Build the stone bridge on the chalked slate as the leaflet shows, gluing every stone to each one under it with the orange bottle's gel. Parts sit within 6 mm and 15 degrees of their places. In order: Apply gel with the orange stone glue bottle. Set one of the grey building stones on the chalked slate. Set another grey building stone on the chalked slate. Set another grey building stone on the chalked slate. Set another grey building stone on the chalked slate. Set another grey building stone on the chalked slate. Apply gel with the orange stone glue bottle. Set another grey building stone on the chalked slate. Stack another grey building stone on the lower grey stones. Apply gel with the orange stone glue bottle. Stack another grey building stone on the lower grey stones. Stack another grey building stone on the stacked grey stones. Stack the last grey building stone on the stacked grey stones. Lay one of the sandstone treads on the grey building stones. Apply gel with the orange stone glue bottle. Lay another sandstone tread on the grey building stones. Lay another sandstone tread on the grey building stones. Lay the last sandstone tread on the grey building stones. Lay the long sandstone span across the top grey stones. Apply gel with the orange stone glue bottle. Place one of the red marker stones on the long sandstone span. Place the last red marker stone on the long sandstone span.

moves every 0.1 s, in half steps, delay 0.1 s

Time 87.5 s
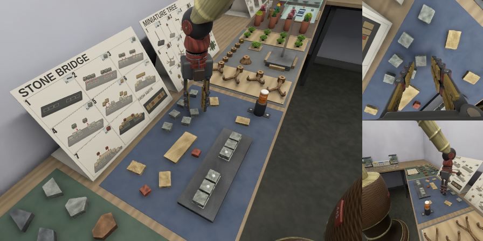C544 R509625397501600499599499514043e562480344

R502496498502500502500
R502498498
hold
R500500500
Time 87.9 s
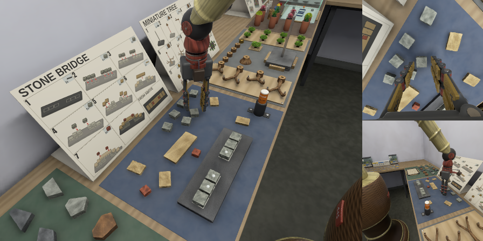C544 R509625398500600500599500515043e562480344

R498514500
R498526500
R500528500
R500518500500500500500
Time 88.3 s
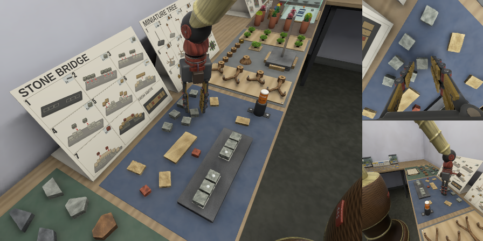C544 R508628398500600500599500515043e560483345

R502506498
hold
hold
hold
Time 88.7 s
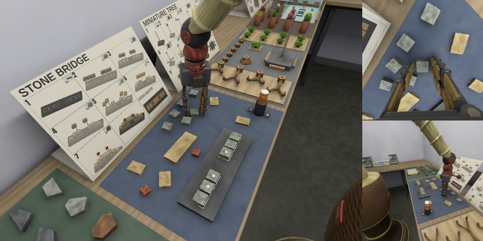C544 R508631398500600500599500515043e560484346

R500498498500500500480
hold
hold
hold
